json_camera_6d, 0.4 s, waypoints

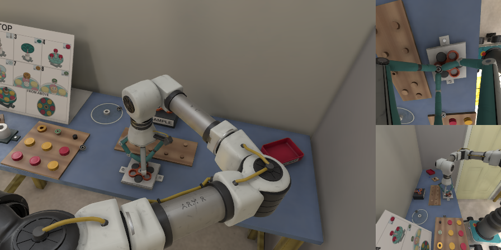R -143 136 935, -8 70 71, -79 39 -47, 14, tips 0 -12 166, 13 8 167, -12 7 167. Base. Camera 1573, 8 -71 -70
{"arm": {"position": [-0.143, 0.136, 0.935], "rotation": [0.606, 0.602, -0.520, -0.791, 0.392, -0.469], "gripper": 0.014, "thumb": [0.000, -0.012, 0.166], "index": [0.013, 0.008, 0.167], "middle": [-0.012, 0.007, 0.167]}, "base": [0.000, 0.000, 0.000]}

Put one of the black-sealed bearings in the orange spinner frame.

{"arm": {"position": [-0.143, 0.140, 0.940], "rotation": [0.606, 0.607, -0.515, -0.792, 0.397, -0.463], "gripper": 0.000, "thumb": [0.000, -0.002, 0.160], "index": [0.001, 0.000, 0.160], "middle": [0.001, 0.000, 0.159]}, "base": [0.000, 0.000, 0.000]}
